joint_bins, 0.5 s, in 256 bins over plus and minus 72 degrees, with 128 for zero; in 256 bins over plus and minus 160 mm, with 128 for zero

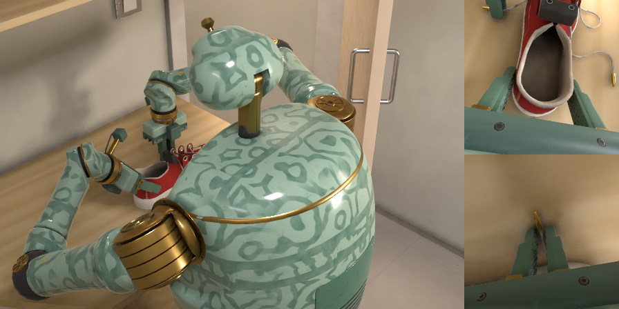R joints 99 37 -109 82 -111 86 24, 551 -233 12, 0 1 -100, -8 -100 -1, 12. L joints 62 18 -62 94 -120 75 -55, 464 -81 59, -4 -74 -67, -100 6 0, 63. Torso joints 326. Base. Camera -557 746 1041, 55 -61 -57, -75 -66 -1

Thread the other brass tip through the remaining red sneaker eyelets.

128 128 128 128 128 128 128 0 128 128 128 128 128 128 128 124 128 128 128 128
